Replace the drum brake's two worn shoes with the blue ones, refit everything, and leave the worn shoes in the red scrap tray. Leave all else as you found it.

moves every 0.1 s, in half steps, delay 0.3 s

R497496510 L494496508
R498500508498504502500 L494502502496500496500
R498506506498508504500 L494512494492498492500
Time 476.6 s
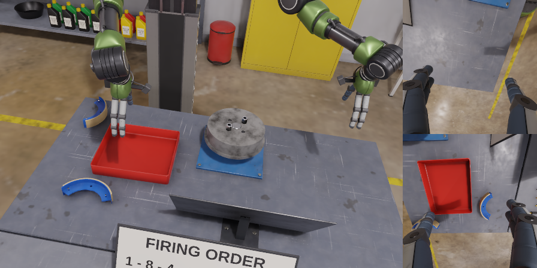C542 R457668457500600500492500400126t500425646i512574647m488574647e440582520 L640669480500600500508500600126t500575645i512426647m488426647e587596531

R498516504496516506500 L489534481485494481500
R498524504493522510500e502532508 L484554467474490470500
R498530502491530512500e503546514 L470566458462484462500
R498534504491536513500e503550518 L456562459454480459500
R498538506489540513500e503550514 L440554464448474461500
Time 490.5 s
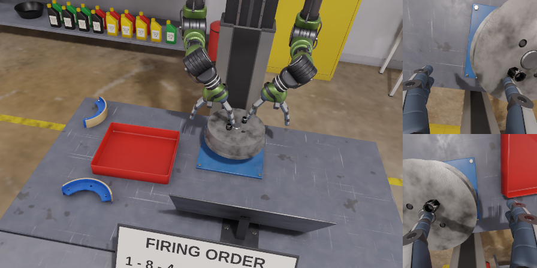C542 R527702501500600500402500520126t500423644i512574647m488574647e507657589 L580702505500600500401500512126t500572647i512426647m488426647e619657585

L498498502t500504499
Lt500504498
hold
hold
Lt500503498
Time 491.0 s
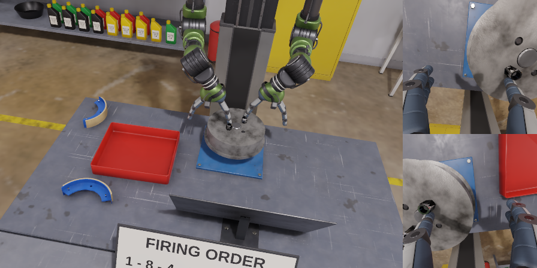C542 R526702501500600500402500520126t500425646i512574647m488574647e507657590 L578702506500600501401500514126t500574646i512426647m488426647e620657585

hold
R498498502 L498498500t500503499
R490498499 L490498497
R481498497 L481498495
R476500491 L476498489
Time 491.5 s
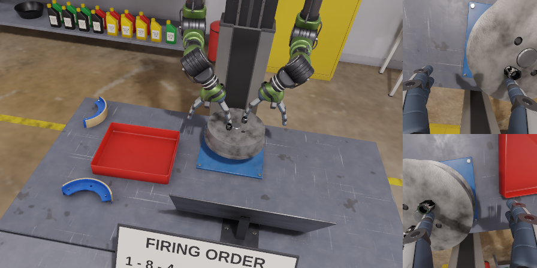C542 R526702501500600500402500520126t500425646i512574647m488574647e507657590 L578702506500600501401500514126t500575645i512426647m488426647e620657585

R477500483 L477498483
R482500476 L484500476
R489498469 L492500471t500499500
R499500468t500499499 L500500470t500498501
R510498470 L508500473t500497502
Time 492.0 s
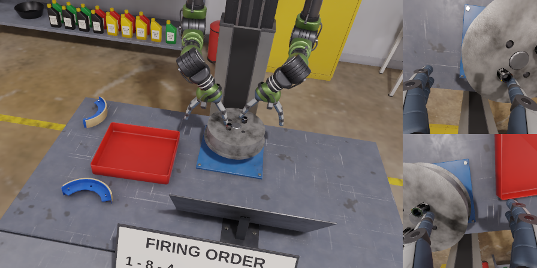C542 R522702500500600501402500519126t500424646i512574647m488574647e507657588 L575702504500600501401500514126t500578644i512426647m488426647e619657582

R517500479t500496498 L515500480t500497502
R522498487 L522500487t500496502
R528498496t500493497 L526500496t500497501
R529498504t500492497 L525498504t500497501
R526498512t500492497 L524498513
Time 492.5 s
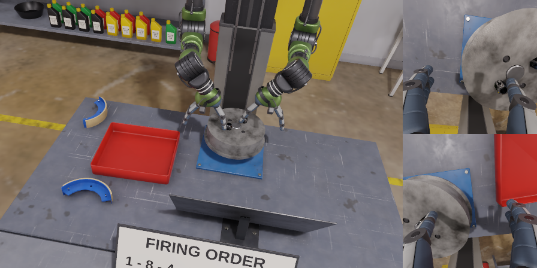C542 R522702493500600500402499520126t500430647i512574647m488574647e507657583 L574702498500600501401500513126t500577645i512426647m488426647e617657577

R526500523t500493497 L521498521
R519500532t500495497 L518500528
R514500538 L511500537
R504498538t500502501 L502500542
R495500537t500504502 L492498540t500503498
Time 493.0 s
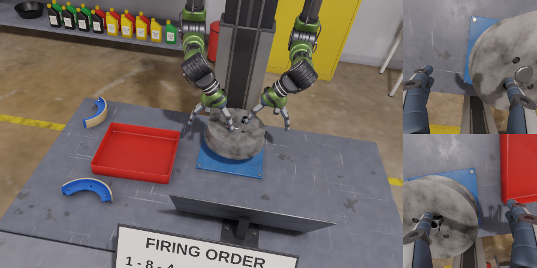C542 R526702493499600500402499521126t500422644i512574647m488574647e507657583 L579702498500600500401500512126t500575646i512426647m488426647e618657579

R484500527t500506503 L482498527t500504498
R478502517t500505503 L476500518t500506497
R475502508t500505503 L473500506t500508497
R476500500t500504502 L473500498t500507497
R476498491 L476498489t500507497
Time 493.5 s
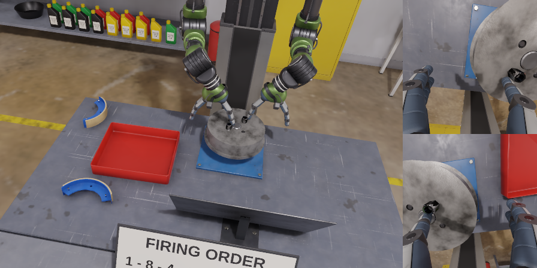C542 R527702500500600500402500520126t500421644i512574647m488574647e507657589 L579702505500600501401500512126t500570647i512426647m488426647e619657585

R480498485 L477498483
R484498476 L484498476
R492500471 L490498471t500501500
R500500470t500498499 L500500470t500499501
R508498473t500497499 L508500473t500497502
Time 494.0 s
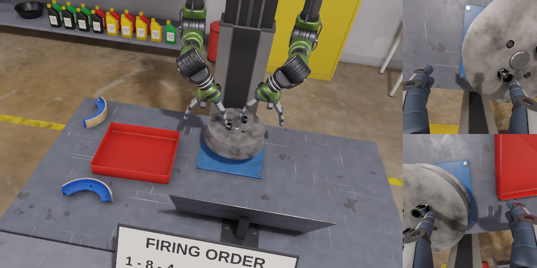C542 R522702500500600500402500519126t500427647i512574647m488574647e507657588 L574702504500600501401500514126t500579643i512426647m488426647e619657582

R517498479t500496498 L515500480t500496502
R522498487t500495498 L520498487t500495502
R526498496 L524498497
R527498506t500494498 L525498504t500497501
R526500514t500494497 L524500513
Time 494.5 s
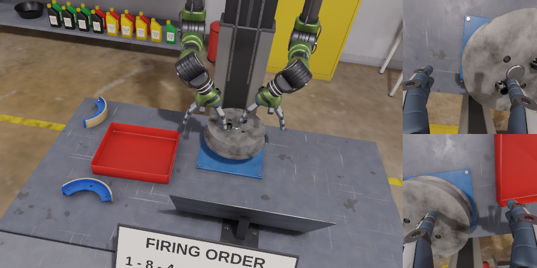C542 R522702493500600500402499520126t500429647i512574647m488574647e507657583 L575702498500600501401500513126t500577645i512426647m488426647e618657577

R524500523 L521500521
R519500532t500495498 L516500528
R513500536t500498499 L513500534t500498501
R507498531t500502501 L507500533
Rt500504502
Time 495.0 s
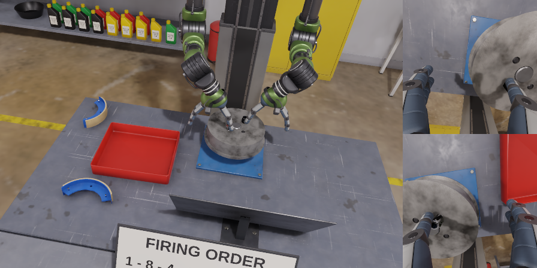C542 R527702493500600500402500521126t500422644i512574647m488574647e507657583 L579702498500600500401500512126t500575645i512426647m488426647e618657579

R497500510t500506503 L495498509t500503499
Rt500506503 Lt500504499
Rt500506503 L496500499500502500500t500506498
Lt500507497
R494500503t500507503 L494498503t500508497
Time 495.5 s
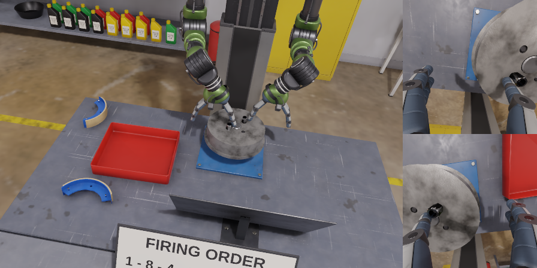C542 R528702498500600500402500520126t500421644i512574647m488574647e507657587 L581702503500600500401500512126t500570647i512426647m488426647e619657583

R489500510 L489498510t500509496
R484502514t500507503 L482498515t500509496
R478502517t500508503 L476498518t500510495
R472502514 L472498514t500512494
R467502507t500509503 L467500507t500514494
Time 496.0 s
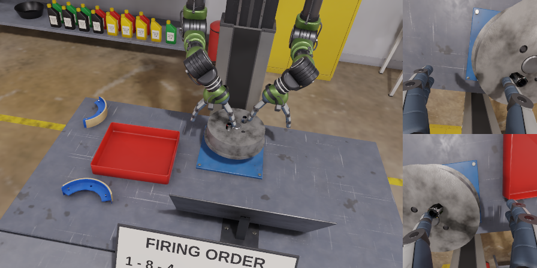C542 R528702498500600500402500519126t500422644i512574647m488574647e507657587 L581702503500600500401500513126t500570648i512426647m488426647e619657583

R467500497 L467498495t500514494
R474500486 L471498484
R481500479t500499500 L480500477t500504498
R488500475t500496499 L488500473t500496502
R498498476t500495498 L496498474t500492503
